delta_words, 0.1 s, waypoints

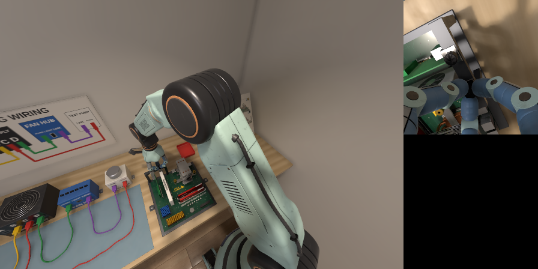R -216 586 370, 0 100 0, 45 0 89, 7, tips 0 -12 146, 10 5 146, -11 5 146. Base. Camera 697, 0 70 71, 100 0 0

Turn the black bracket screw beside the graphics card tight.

R up 1 away 1 cw 28 close 7t500509496i488494493m513494493 B499500500
